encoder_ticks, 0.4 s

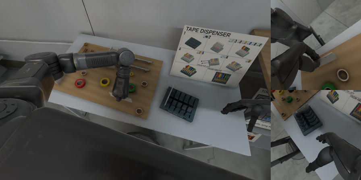R joints 48 70 -64 84 112 -79 -10, 333 -358 139, -71 27 -65, 68 53 -51, 96, tips 15 -12 123, 21 106 124, 4 106 125, -13 107 122, -28 104 102. L joints 54 41 -76 100 93 -102 -118, 298 191 90, 0 0 -100, 100 6 0, 0, tips 15 -38 124, 24 -51 126, 7 -53 125, -10 -41 58, -21 -40 53. Torso joints 349. Base. Head 19 61. Camera 58 20 673, 45 16 -88, 32 -95 0
2592,2840,1323,3008,3321,1149,1933,96,15,-12,123,21,106,124,4,106,125,-13,107,122,-28,104,102,2657,2519,1184,3185,3110,891,705,0,15,-38,124,24,-51,126,7,-53,125,-10,-41,58,-21,-40,53,349,0,0,2048,2260,2740

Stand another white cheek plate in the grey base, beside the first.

2591,2839,1323,3007,3321,1150,1932,96,15,-12,123,21,106,124,4,106,125,-13,107,122,-28,104,102,2736,2491,1187,3200,3208,936,878,0,17,-53,119,22,-44,123,6,-46,122,-10,-42,56,-21,-41,52,350,0,0,2048,2260,2740
